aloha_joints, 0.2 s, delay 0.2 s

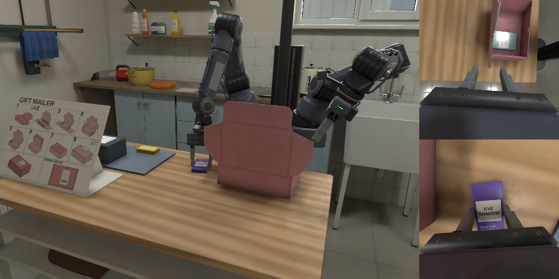R joints -27 52 -39 112 44 18 -55, 461 -196 14, 17 5 -98, 26 -97 0, 57. L joints 30 54 56 56 -35 88 -79, 593 225 228, -4 -46 -89, -100 4 3, 45. Torso joints 579. Base. Camera 1515 272 498, -88 -36 -32, -39 92 1
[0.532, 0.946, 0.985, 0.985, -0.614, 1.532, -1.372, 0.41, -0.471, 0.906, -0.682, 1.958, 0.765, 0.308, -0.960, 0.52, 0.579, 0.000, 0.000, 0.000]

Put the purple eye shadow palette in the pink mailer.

[0.531, 0.947, 0.985, 0.984, -0.614, 1.533, -1.372, 0.41, -0.562, 0.846, -0.773, 1.987, 0.714, 0.378, -0.908, 0.43, 0.579, 0.000, 0.000, 0.000]
